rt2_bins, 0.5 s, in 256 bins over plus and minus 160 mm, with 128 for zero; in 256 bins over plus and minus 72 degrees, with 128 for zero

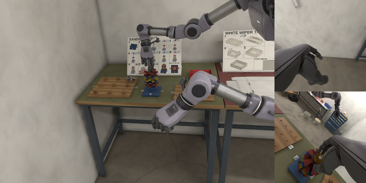R 580 -304 949, 1 0 -100, -26 97 -1, 42, tips 15 18 124, 23 75 125, 5 76 125, -11 40 66, -27 38 60. L 422 295 960, 14 -33 -93, -85 -52 6, 36, tips 15 -11 124, 24 -82 126, 5 -43 74, -11 -40 66, -27 -38 59. Base. Camera 321 984 1494, 24 -85 -47, -97 -22 -10

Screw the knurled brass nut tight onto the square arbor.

0 128 128 128 128 128 130 142 128 128 128 128 128 128 128 128 128 128 128 128 128 128 128 128 128 128 128 128 128 158 128 128 128 128 128 128 128 128 128 128 128 128 128 128 128 128 128 128
